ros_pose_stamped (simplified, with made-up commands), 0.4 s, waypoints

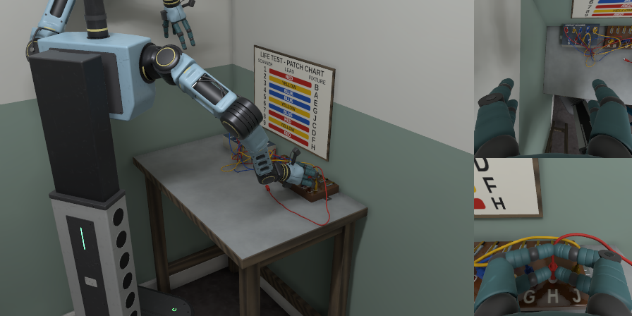R 351 -615 72, 76 -56 -32, -59 -80 1, 0, tips 19 -5 109, 19 7 109, -19 10 109, -19 -10 109. L 445 -61 500, 29 2 -96, -51 -84 -17, 112, tips 19 66 131, 19 -66 131, -19 -66 131, -19 66 131. Base. Camera -1132 -926 853, 84 34 -43, 37 -93 -2
right_pose: {position: {x: 0.3513, y: -0.6151, z: 0.0724}, orientation: {x: 0.773, y: -0.253, z: 0.552, w: 0.185}}
right_gripper: {position: 0.0000}
right_thumb: {thumb_x: 0.0186, thumb_y: -0.0050, thumb_z: 0.1087}
right_index: {index_x: 0.0186, index_y: 0.0066, index_z: 0.1086}
right_middle: {middle_x: -0.0186, middle_y: 0.0097, middle_z: 0.1086}
right_ring: {ring_x: -0.0186, ring_y: -0.0102, ring_z: 0.1088}
left_pose: {position: {x: 0.4453, y: -0.0607, z: 0.4999}, orientation: {x: -0.950, y: 0.278, z: -0.137, w: 0.048}}
left_gripper: {position: 0.1117}
left_thumb: {thumb_x: 0.0185, thumb_y: 0.0661, thumb_z: 0.1311}
left_index: {index_x: 0.0186, index_y: -0.0661, index_z: 0.1310}
left_middle: {middle_x: -0.0186, middle_y: -0.0661, middle_z: 0.1310}
left_ring: {ring_x: -0.0186, ring_y: 0.0661, ring_z: 0.1310}
base: {forward: 0.0000, left: 0.0000, turn_left: 0.000}

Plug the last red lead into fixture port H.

right_pose: {position: {x: 0.3504, y: -0.6153, z: 0.0578}, orientation: {x: 0.774, y: -0.253, z: 0.551, w: 0.184}}
right_gripper: {position: 0.0001}
right_thumb: {thumb_x: 0.0186, thumb_y: 0.0051, thumb_z: 0.0997}
right_index: {index_x: 0.0186, index_y: -0.0089, index_z: 0.0950}
right_middle: {middle_x: -0.0186, middle_y: -0.0058, middle_z: 0.0951}
right_ring: {ring_x: -0.0186, ring_y: 0.0053, ring_z: 0.0953}
left_pose: {position: {x: 0.4451, y: -0.0608, z: 0.4999}, orientation: {x: -0.950, y: 0.278, z: -0.137, w: 0.048}}
